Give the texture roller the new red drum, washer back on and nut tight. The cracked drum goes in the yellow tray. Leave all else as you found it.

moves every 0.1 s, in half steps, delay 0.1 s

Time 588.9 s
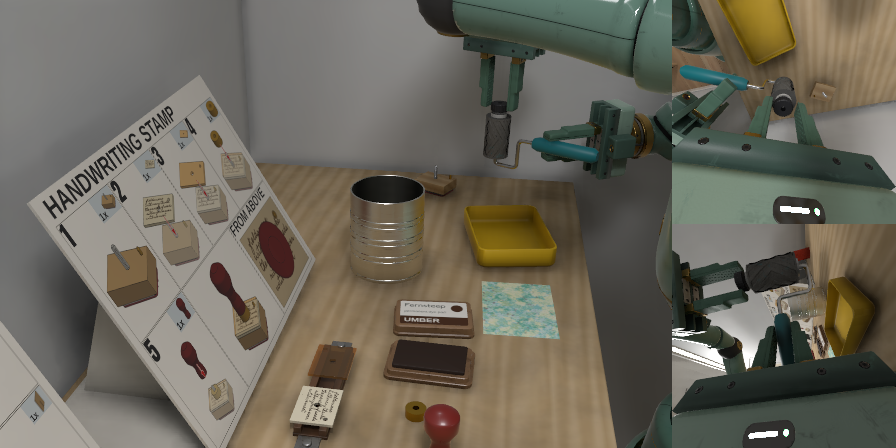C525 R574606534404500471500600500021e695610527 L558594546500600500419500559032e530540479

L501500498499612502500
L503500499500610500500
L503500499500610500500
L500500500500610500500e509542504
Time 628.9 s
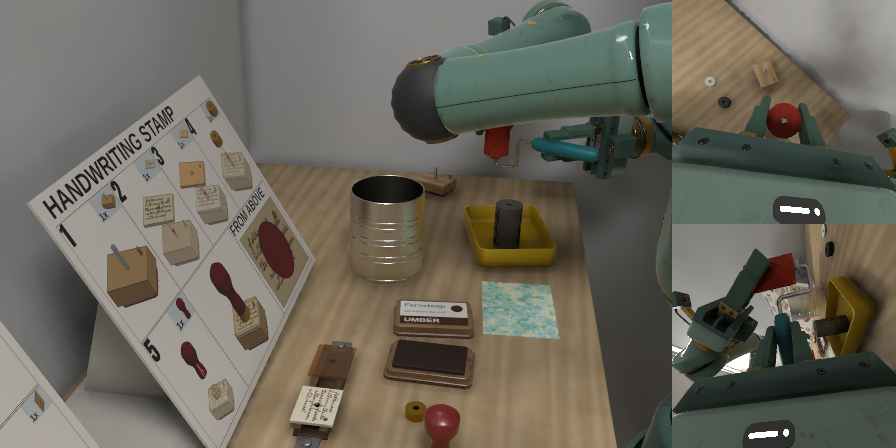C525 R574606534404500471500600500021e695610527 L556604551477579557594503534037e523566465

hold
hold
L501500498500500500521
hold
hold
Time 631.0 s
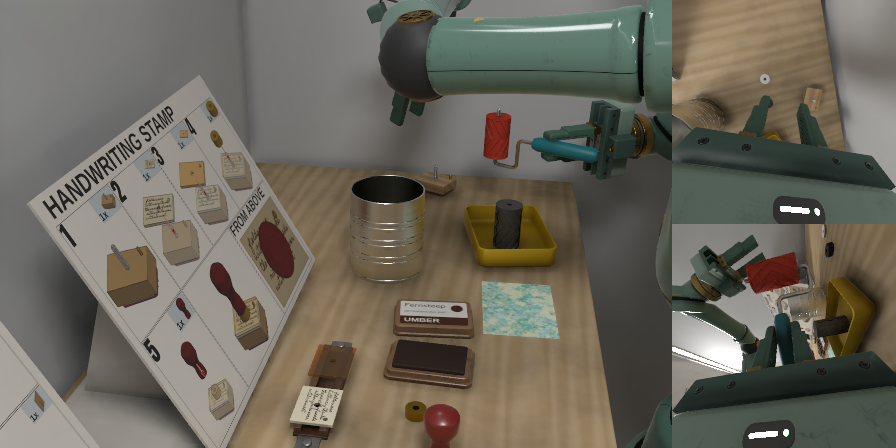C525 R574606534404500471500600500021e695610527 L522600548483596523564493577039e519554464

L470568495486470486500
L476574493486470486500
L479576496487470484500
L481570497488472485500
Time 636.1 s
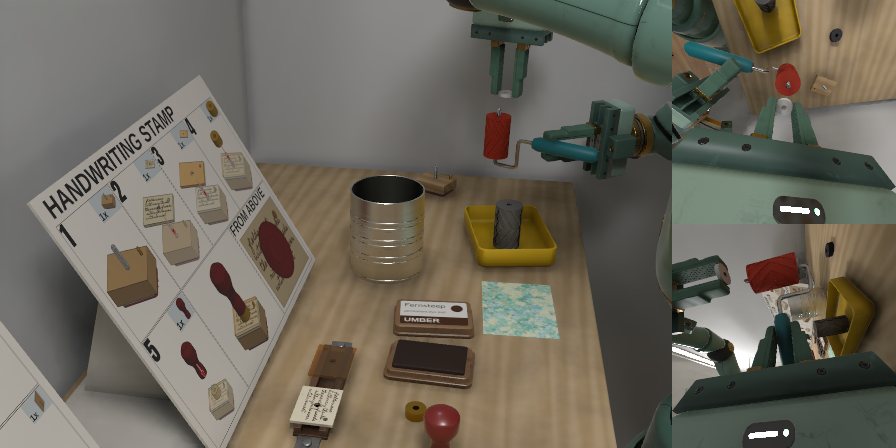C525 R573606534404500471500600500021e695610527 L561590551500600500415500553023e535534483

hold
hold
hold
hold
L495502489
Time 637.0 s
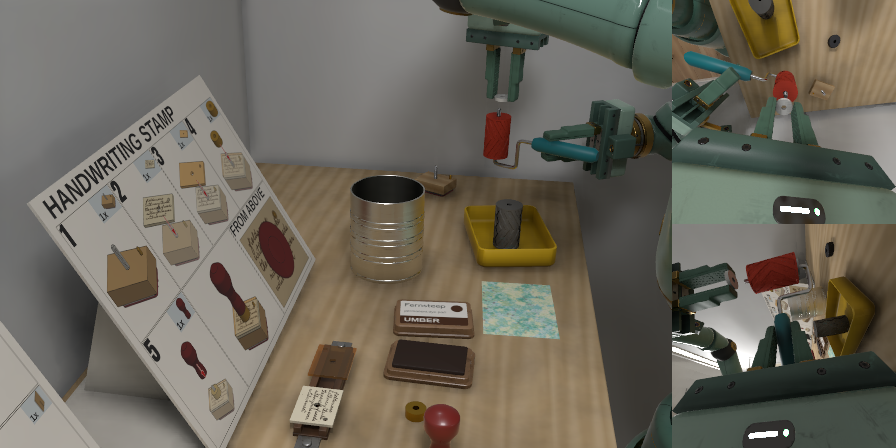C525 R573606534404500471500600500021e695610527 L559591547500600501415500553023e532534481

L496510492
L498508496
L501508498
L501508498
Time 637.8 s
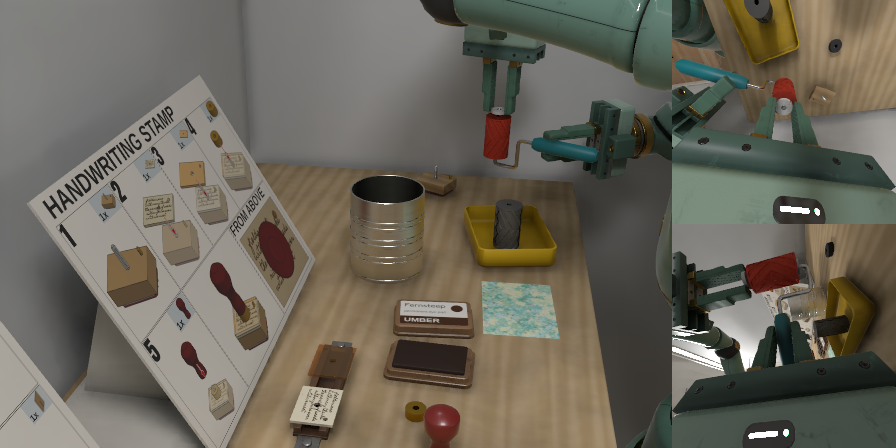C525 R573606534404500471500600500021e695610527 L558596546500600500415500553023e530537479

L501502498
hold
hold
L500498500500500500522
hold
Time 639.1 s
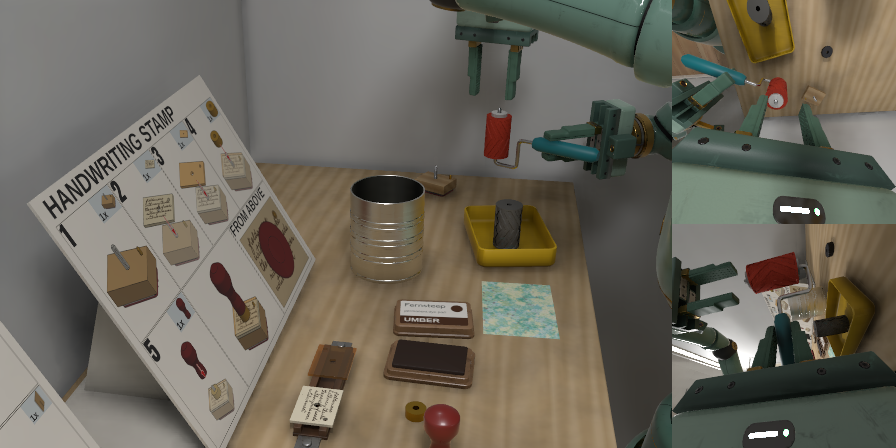C525 R574606534404500471500600500021e695610527 L553589545500600501410500544045e529533477

L437506487500462500494
L443510489500462500500
L447516489499462502500
L453526491499464502500
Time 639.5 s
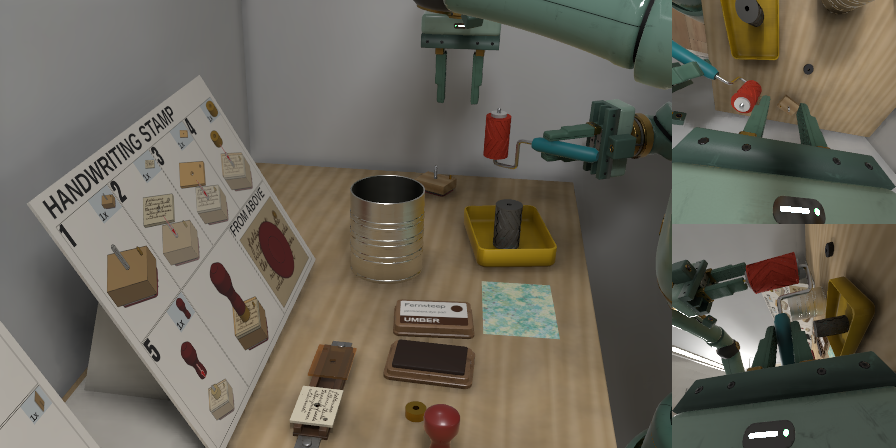C525 R574606534404500471500600500021e695610527 L542591543500600501402500521039e525532472

L461532491500464500500
L468540493500462500500
L473546494502462501500
L482552495502464501500
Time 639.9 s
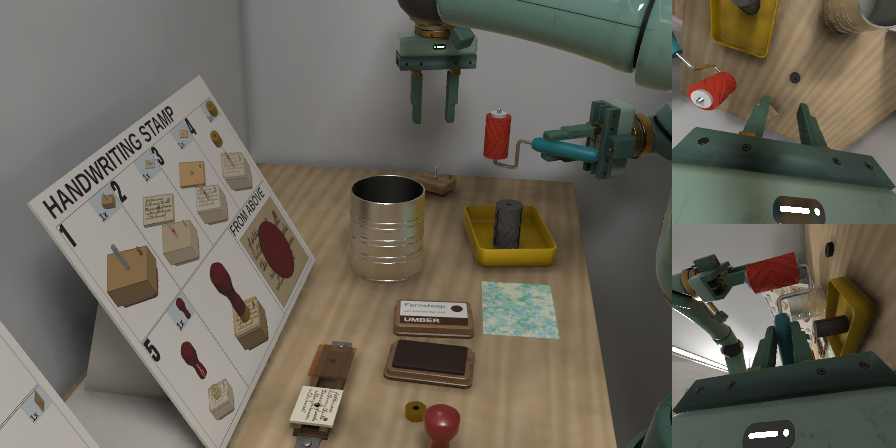C525 R573606534404500471500600500021e695610527 L533598541500600500400500493039e523535470

L486558496500464500500
L488562497500462500500
L489562498500462500500
L489562498502464501500
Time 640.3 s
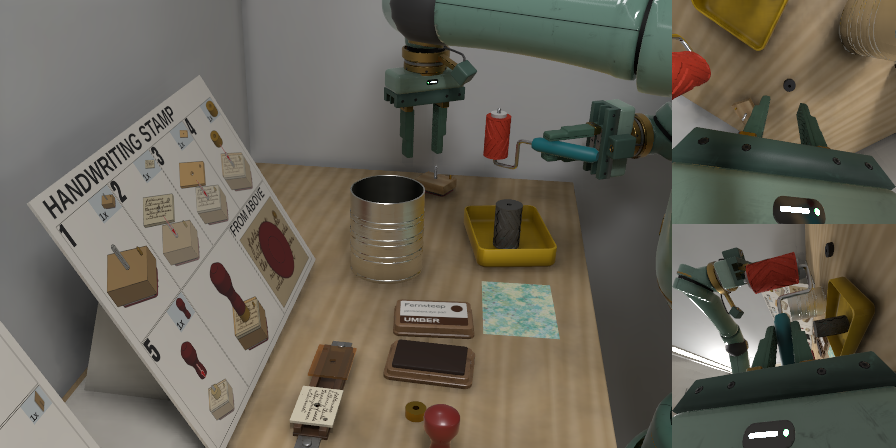C525 R573606534404500471500600500021e695610527 L529612541500600500408500462039e522541470

L489560498502464501500
L492554497500468500500
L494544498500474500500e506516506
L496530499502482501500
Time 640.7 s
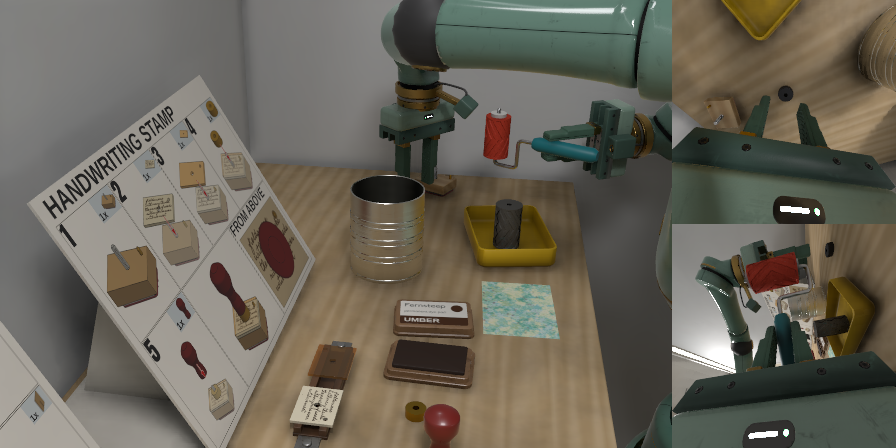C525 R573606534404500471500600500021e695610527 L527625540500600500420500440039e523548471

L496518499502488501500
L498508499
hold
L501500498500500500500
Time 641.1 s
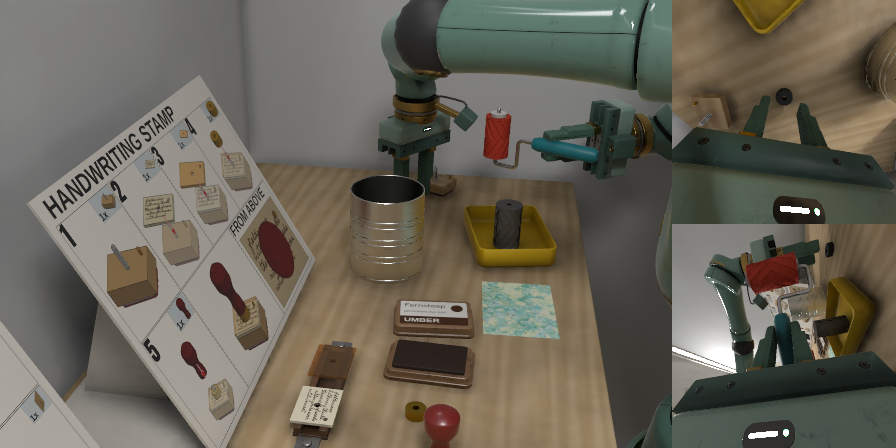C525 R573606534404500471500600500021e695610527 L526629540500600500425500434039e524550472

hold
hold
L500498500
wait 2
L502516501
L503534499
L501534498
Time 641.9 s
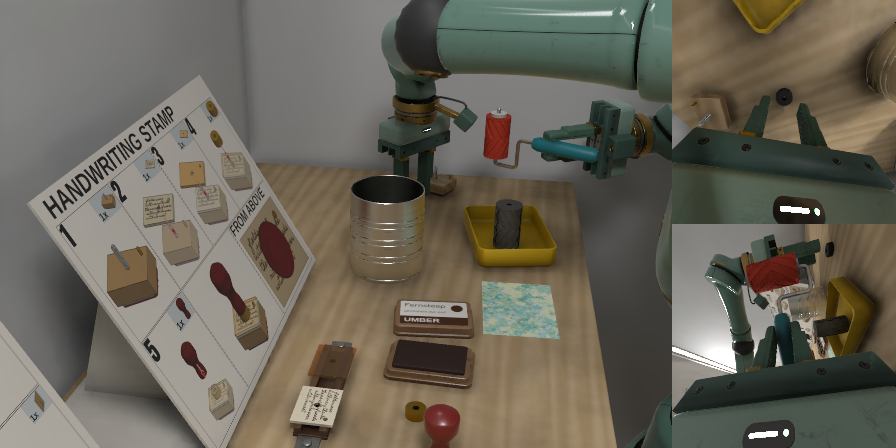C525 R574606534404500471500600500021e695610527 L526630540500600500425500434039e524551472

L500524500
L500512500
hold
hold
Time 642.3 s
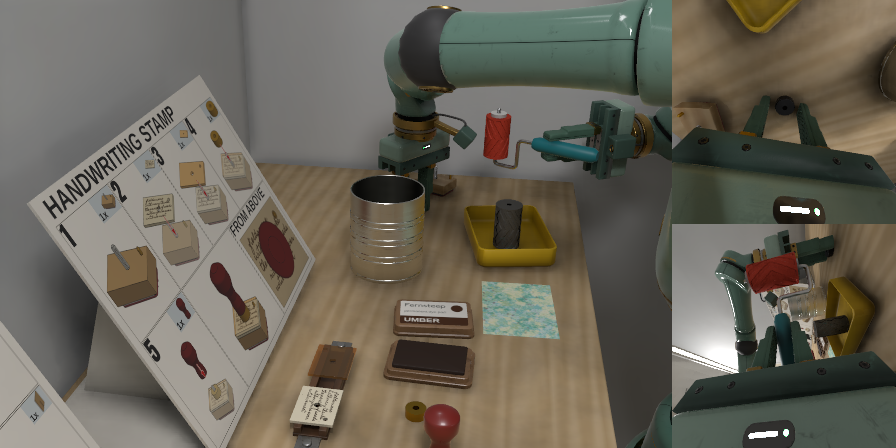C525 R573606534404500471500600500021e695610527 L526635540500600500425500434039e525555473

L500500500500500500461
hold
hold
L501498498
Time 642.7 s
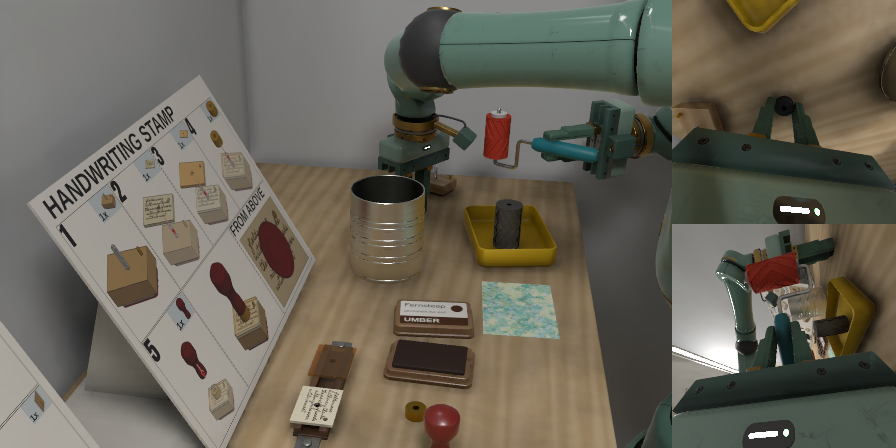C525 R573606534404500471500600500021e695610527 L526636540500600500425500434025e525555473

hold
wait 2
L500470500500496500500
L503438499500492500500
L506426499500480500500
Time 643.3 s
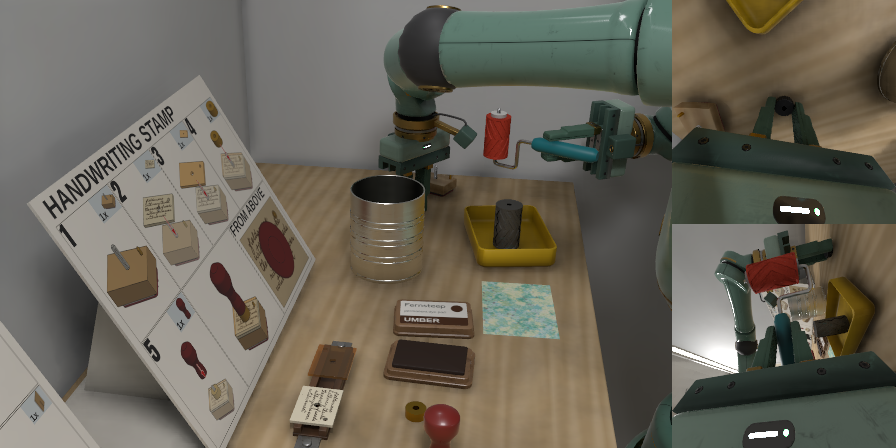C525 R573606534404500471500600500021e695610527 L526634540500600500426500433025e525553472

L509428501500468500500
L509428501500464500500
L511426502500462500500
L510428499498462499500
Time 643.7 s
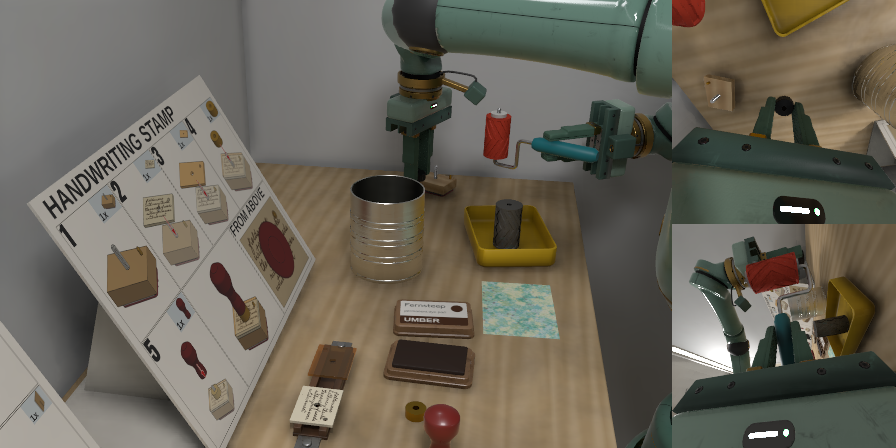C525 R573606534404500471500600500021e695610527 L528618540500600501441500420025e523542471

L512430501499464497500e507444500
L513432502501464498500
L515434503500462500500
L519442503500464500500
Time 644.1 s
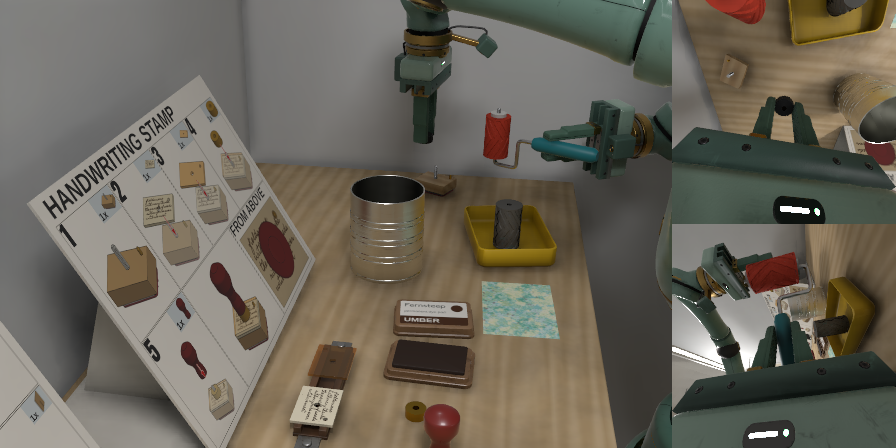C525 R573606534404500471500600500021e695610527 L530603541500600501466501406025e524530470

L526448505500464500500
L536458504500462500500
L544470505500462500500
L554482509501464498500
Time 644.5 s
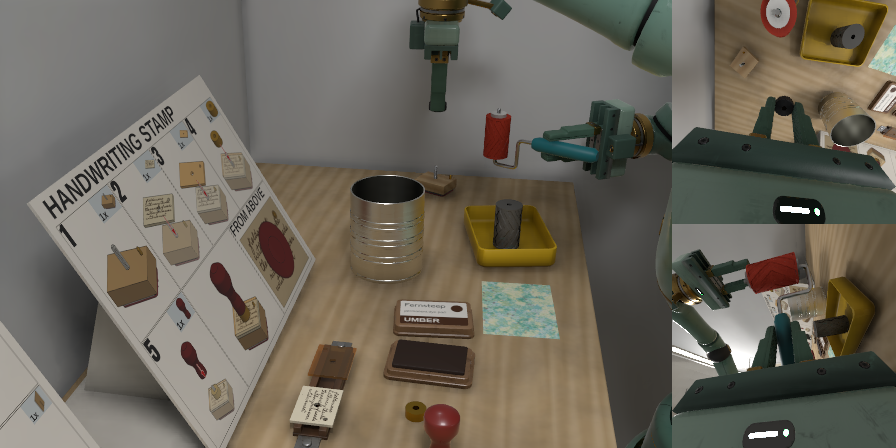C525 R573606534404500471500600500021e695610527 L534592541500600501490500401025e528520471

L560492511501466498500
L558500510500468500500
L550502507500474500500
L537500505501482498500
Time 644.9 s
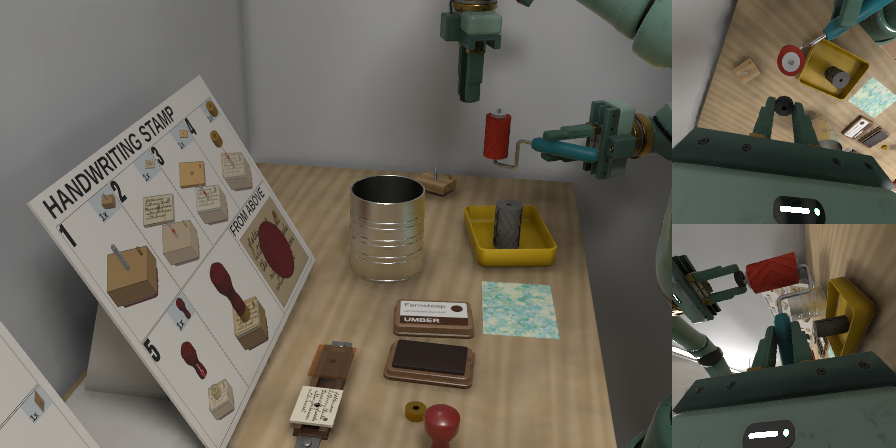C525 R573606534404500471500600500021e695610527 L547590543499600500519500402025e534515475

L524500504501488498500
L511500502500494500500
hold
hold
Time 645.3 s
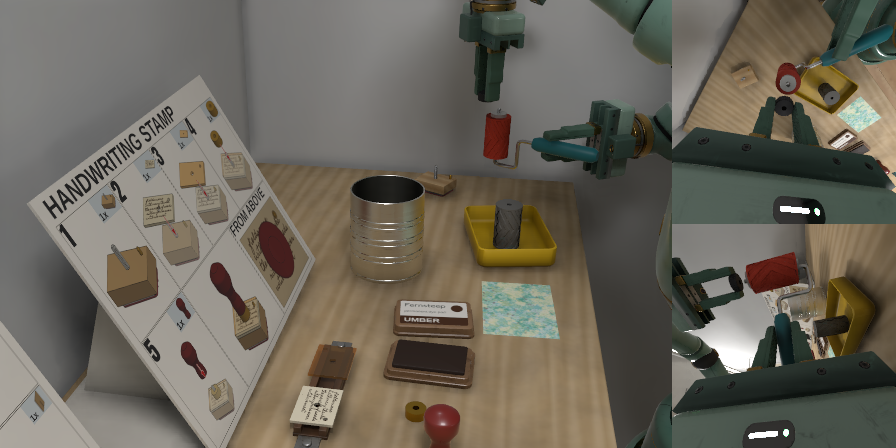C525 R573606534404500471500600500021e695610527 L553590544500600500529500404025e537513477

hold
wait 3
L511502502
L521504504
L524506507
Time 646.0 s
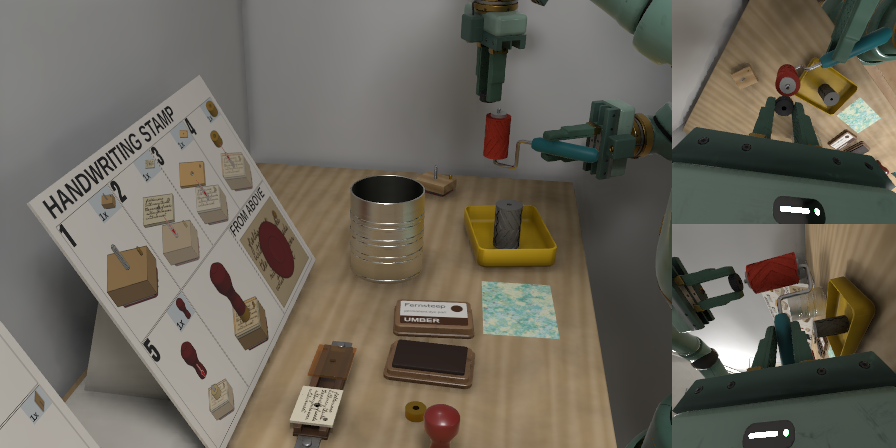C525 R573606534404500471500600500021e695610527 L554590545500600500529500404025e537513478

L521506504
L515508503
L509508501
L504508501
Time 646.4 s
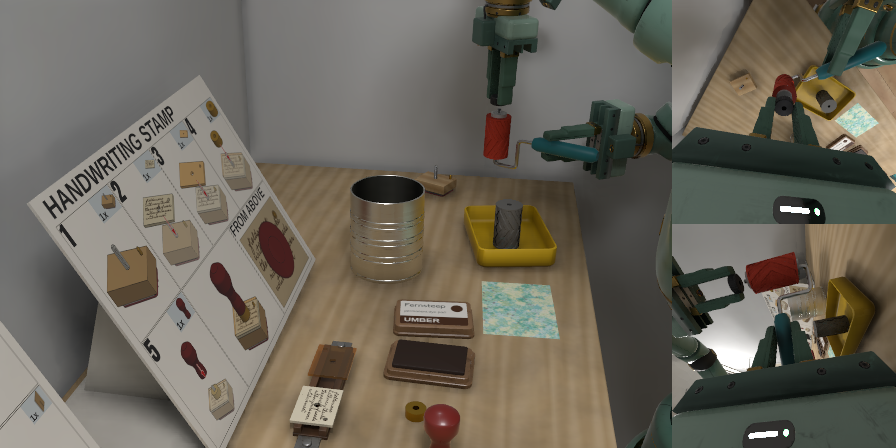C525 R574606534404500471500600500021e695610527 L558592546500600500529500404025e539513480

L500508500
L498508499
L500508500
L501504498
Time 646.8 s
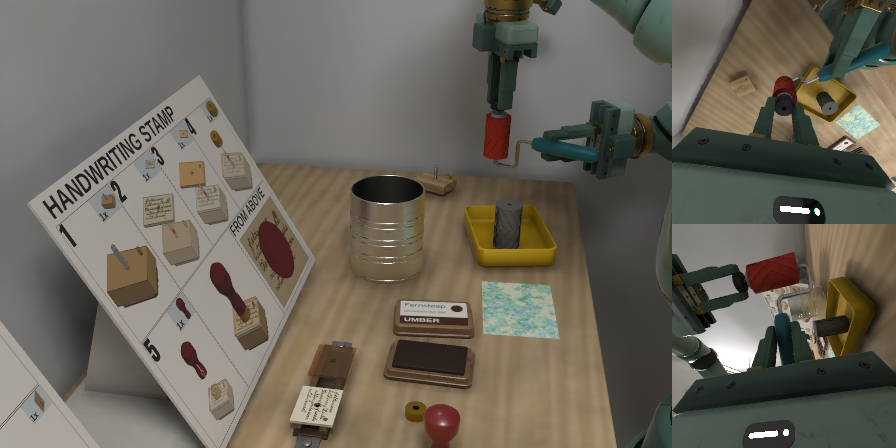C525 R574606534404500471500600500021e695610527 L558594546500600500529500404025e539515480

hold
hold
hold
L500500500498546499500
L498500499498592499500
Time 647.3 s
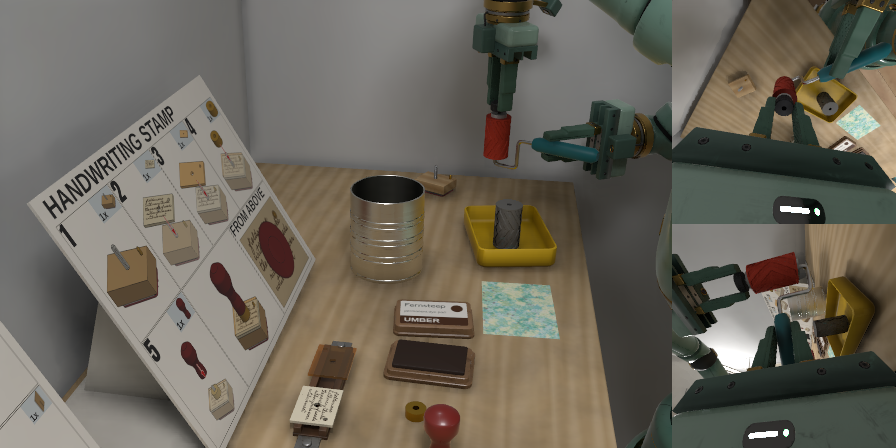C525 R574606534404500471500600500021e695610527 L558594546500600500529501404025e539515480

L499500497500610500500e476536496
L499500497500612500500
L502500497497610501500
L502502497497610501500
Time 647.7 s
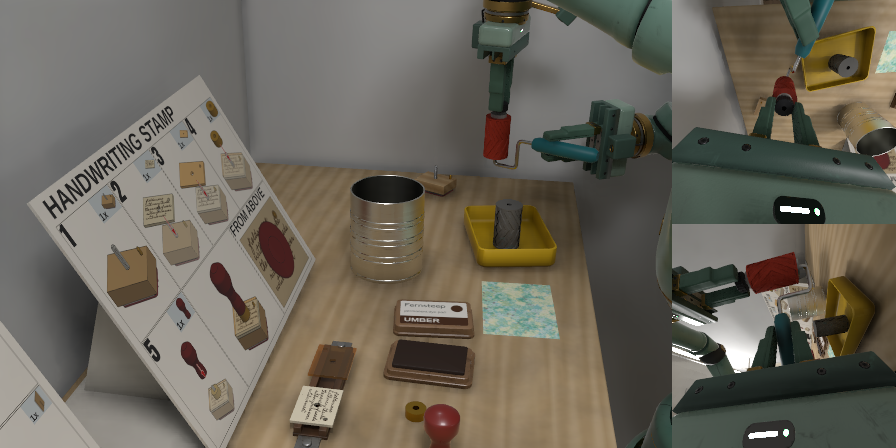C525 R574606534404500471500600500021e695610528 L558594546500600501447501415025e534522479

L504502498497612501500
L503502499498612499500
L503502499498612499500
L503502499499610502500
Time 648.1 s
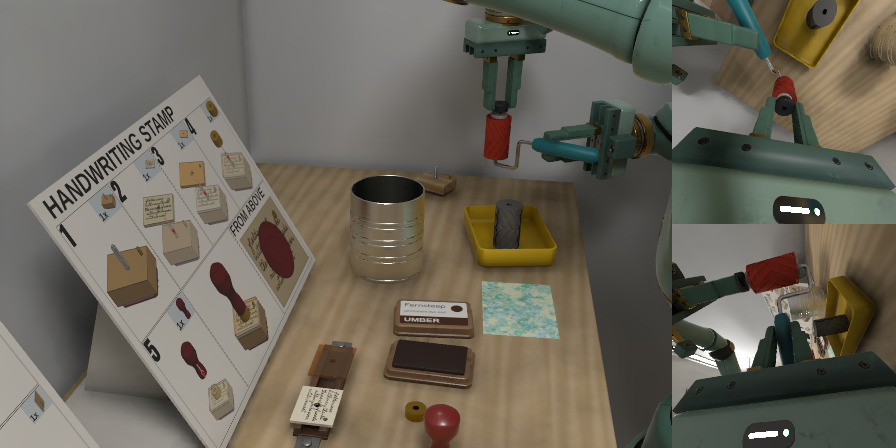C525 R574606534404500471500600500021e695610527 L558594546500600501401500483025e531531479

L500502500499612502500
L498502499497612501500
L499502497500612500500
L501502496500610500500
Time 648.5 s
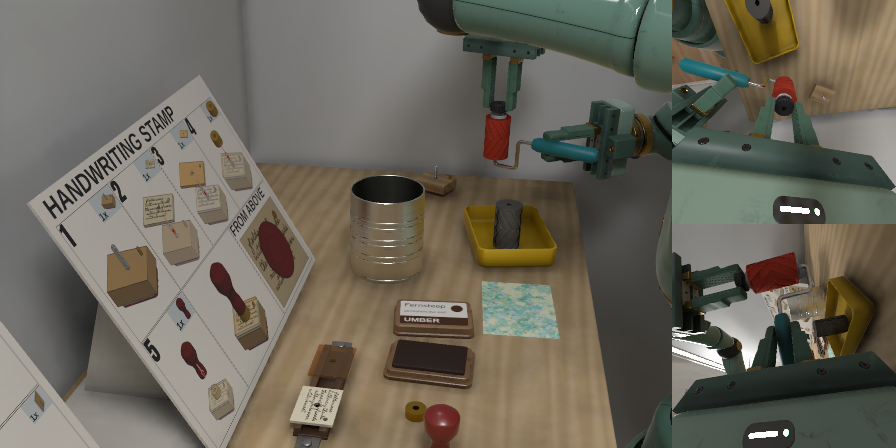C525 R573606534404501471501600500021e695610528 L558594546500600500421500562025e530540479

L502502497499612502500
L501502498499612502500
L501502498500612500500
L501502498500612500500
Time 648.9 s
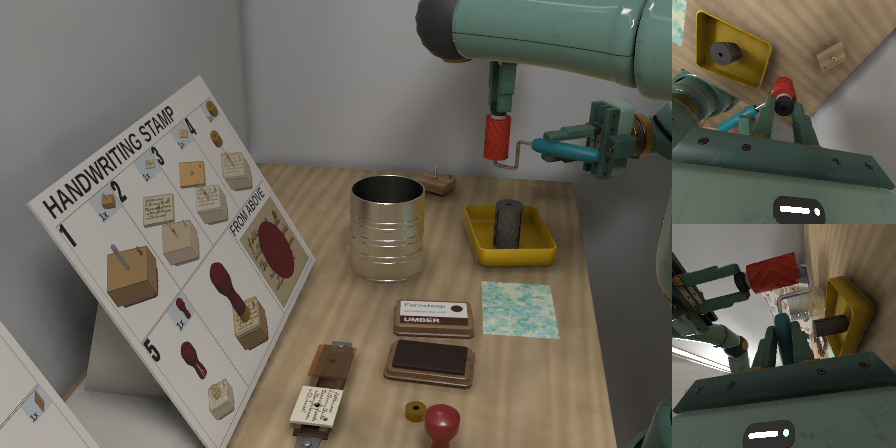C525 R574607534404501470501600500021e695610528 L558594546500600500493500600025e530547480

L501502498499612502500e511542505
L503502499499612502500
L501500498498610499500
L502498497498612499500
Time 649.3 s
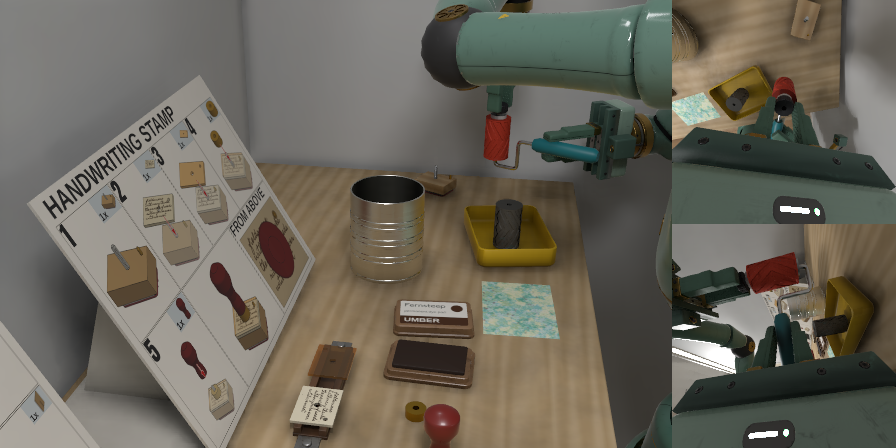C525 R574607534404501471501600500021e695610528 L558594546500600501561500579025e532556480

L502498497500612500500e506518502
L503498499500612500500e503504502
L503496499498612499500e501496503
L503496499498612499500e501496503
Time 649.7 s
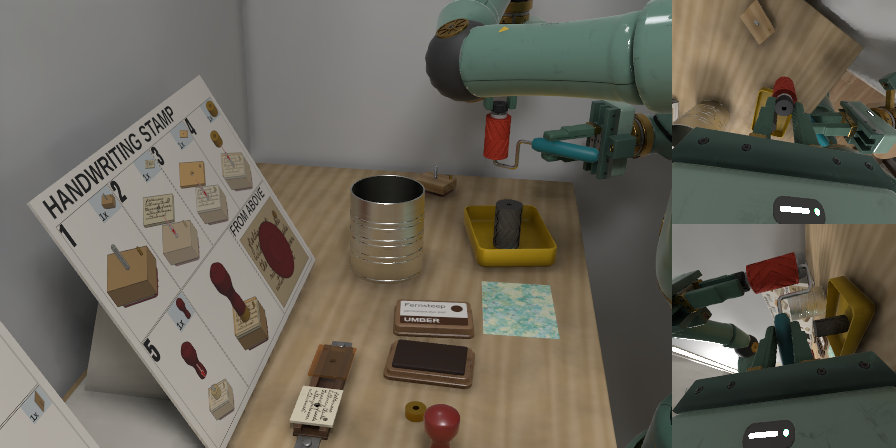C525 R574606534404500471500600500021e695610528 L558594546500600501600500497025e534560481

L501496498498610499500
L502494497498604499500
L504496498499566497500
L503498499499524497500
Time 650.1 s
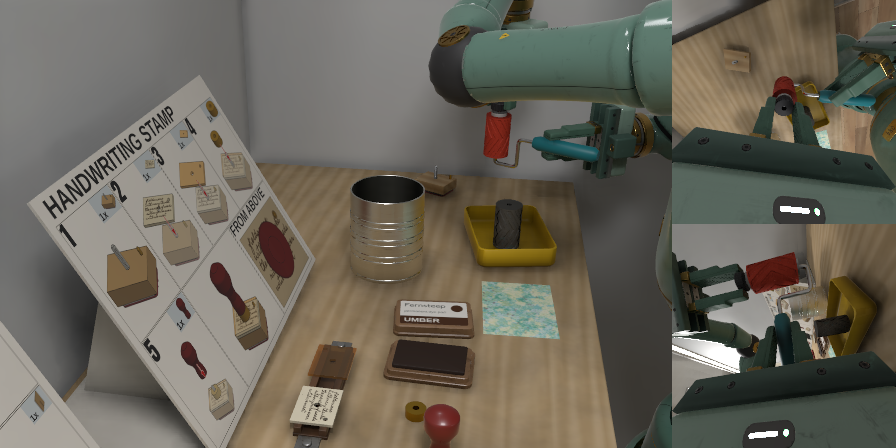C525 R574606534404499471499600500021e695610527 L558593546499600501570501428025e535562481

hold
hold
L504496498498452499514
L502498497498406499507
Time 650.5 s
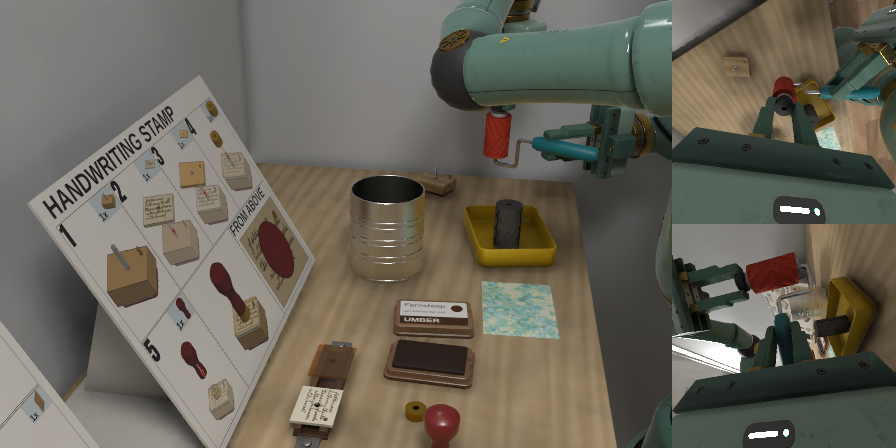C525 R574606534404500471499600500021e695610527 L558593546499600501569501428025e535563481

L501498498499388497500
L498498499501388498500
L500498500500390500500
L500498500500388500500
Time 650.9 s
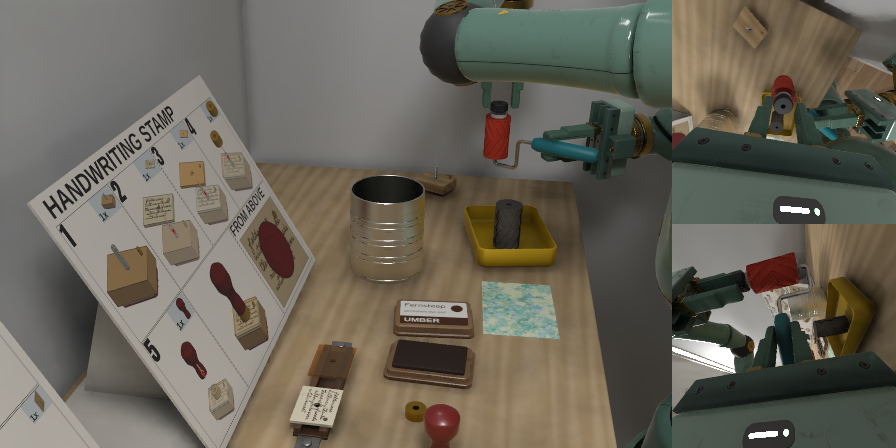C525 R573606534404500471500600500021e695610527 L558593546500600500600500501032e532554480

L500498500500388500500
L498500499500390500500e495470497
L500500500502390501500
L500500500502388501500
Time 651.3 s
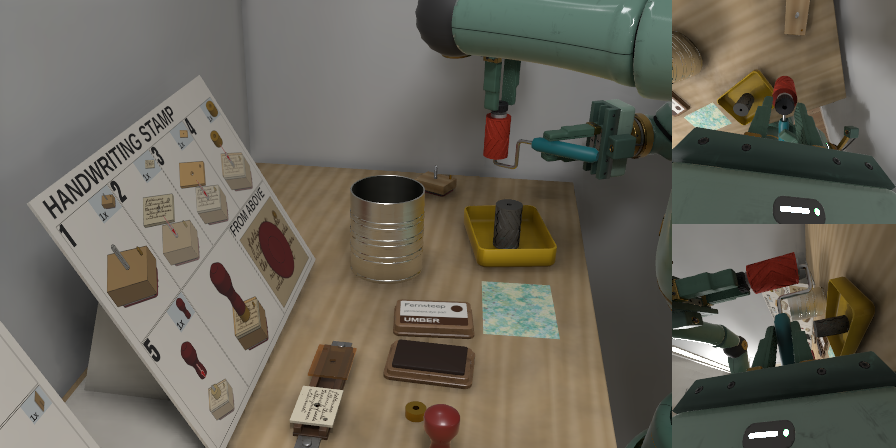C525 R574606534404500471500600500021e695610527 L558593546500600500573500568032e530546480

L500498500500388500500
L500498500501388498500
L501498498501390498500
L499498497500390500500
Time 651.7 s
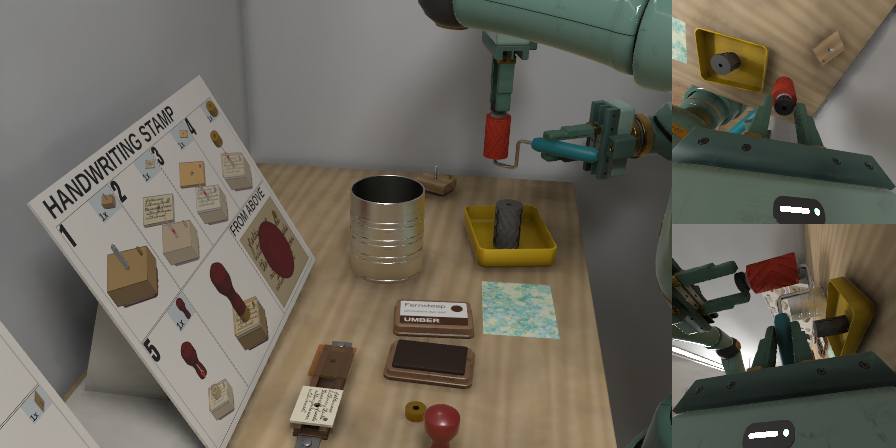C525 R574606534404500471500600500021e695610527 L558594546500600500488500599032e530538479

L500498500500390500500
L502498501500388500500
L500500500500388500500
L500500500500390500500
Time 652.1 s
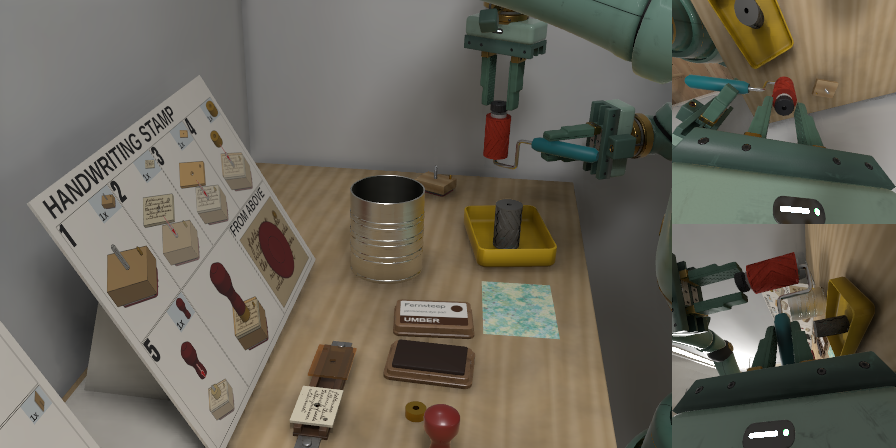C525 R573606534404500471500600500021e695610527 L558594546500600500425500566032e532530479

L501498498501390498500
L501498498503390499500
L500498500500388500500
L500498500500388500500
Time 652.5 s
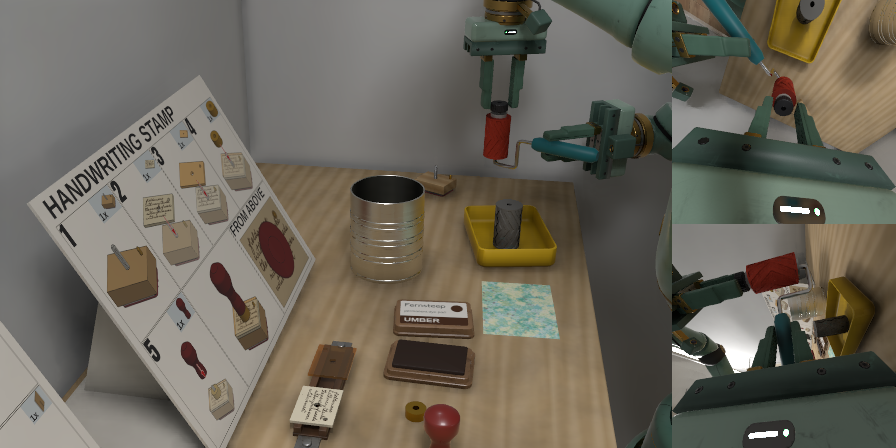C525 R573606534404500471500600500021e695610527 L558594546500600500402500479032e535521479

L500500500501390498500e512480503
L501500498501390498500e504492501
L501500498500388500500e501498498
L501500498500388500500e498502499
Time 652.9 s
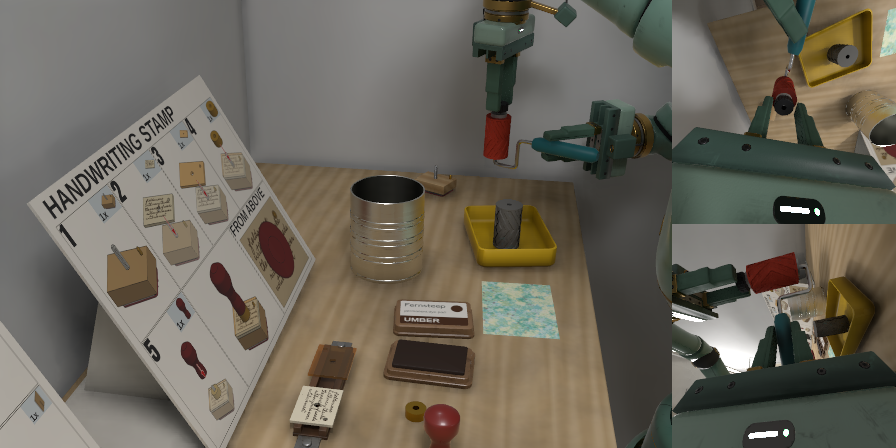C525 R573606534404500471500600500021e695610527 L558594546500600500450500413032e538516480

L500498500500388500500
L500500500500404500468
L502498501502482501500
L501500498500566500500
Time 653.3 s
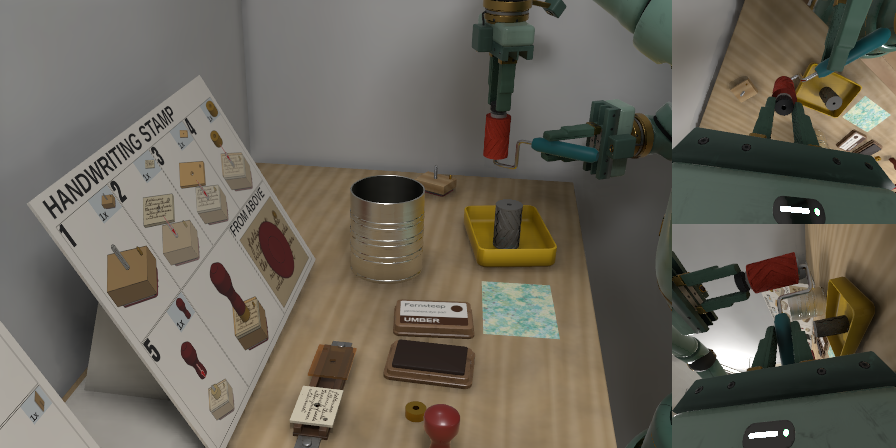C525 R573606534404500471500600500021e695610527 L558594546500600499517500402024e540514481

L499500497500606500500
L498500499500612500500
L501500498500612500500
L501500498498612499500
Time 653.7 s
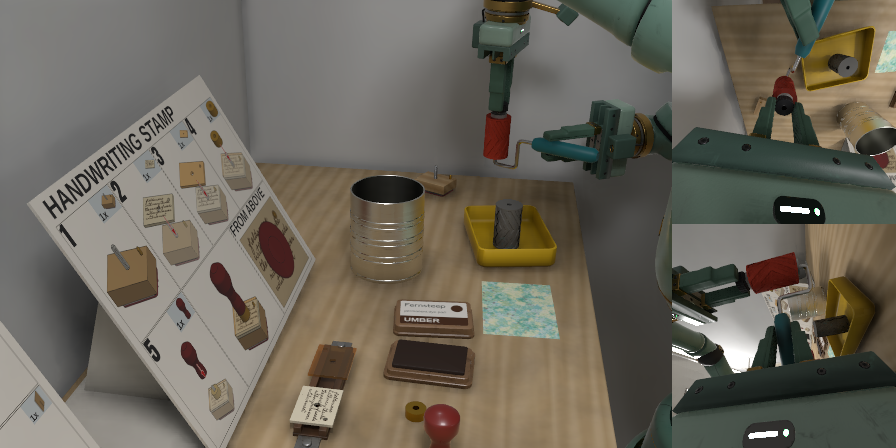C525 R574606534404500471500600500021e695610527 L558594546500600501447500415024e535520480

L501500498498612499500
L501502498498610499500
L501502498500610500500
L501500498499610502500
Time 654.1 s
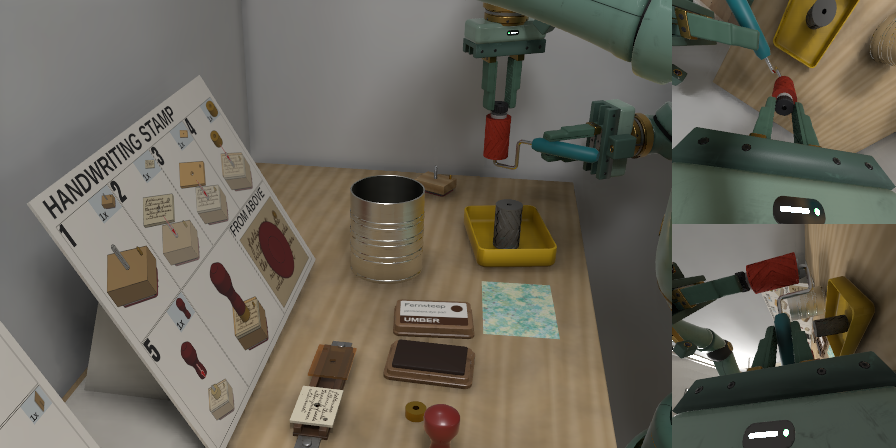C525 R574606534404500471500600500021e695610528 L558594546500600501401500483024e531530479

L501500498497612501500
L501502498498612499500
L501502498498610499500
L499500497500612500500
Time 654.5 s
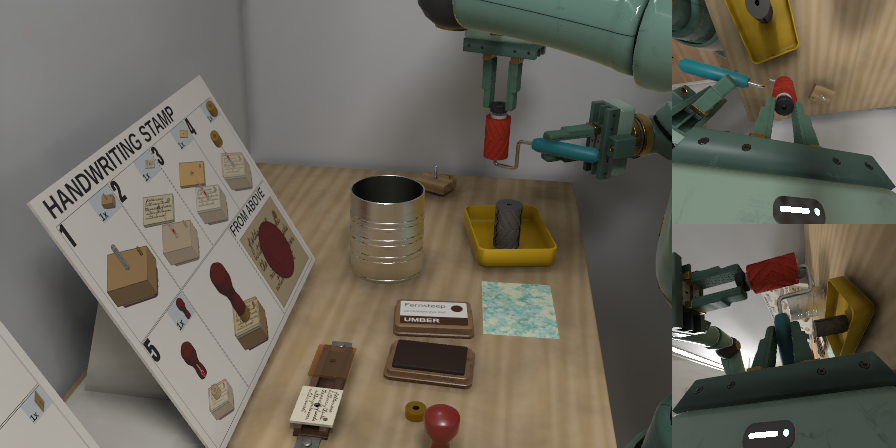C525 R574606534404501470501600500021e695610528 L558594546500600501421500562024e530538479

L502500497500612500500
L501500498499610502500
L501502498497610501500
L501502498498612499500
